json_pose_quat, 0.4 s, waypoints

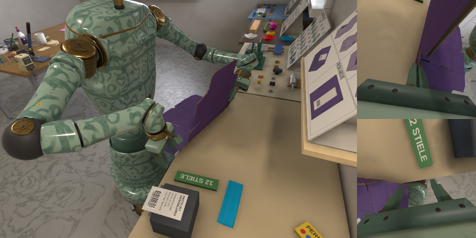R 393 -272 802, 12 13 -98, -1 -99 -14, 70. L 511 169 790, -26 -71 -65, -97 20 16, 3. Base. Camera 654 -686 1360, -35 70 -63, 91 40 -7
{"right": {"position": [0.393, -0.272, 0.802], "rotation": [0.068, -0.996, 0.009, -0.059], "gripper": 0.070}, "left": {"position": [0.511, 0.169, 0.790], "rotation": [0.366, 0.600, -0.683, 0.201], "gripper": 0.003}, "base": [0.000, 0.000, 0.000]}

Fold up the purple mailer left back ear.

{"right": {"position": [0.394, -0.271, 0.802], "rotation": [0.068, -0.996, 0.009, -0.058]}, "left": {"position": [0.513, 0.171, 0.778], "rotation": [0.415, 0.630, -0.640, 0.151], "gripper": 0.000}}
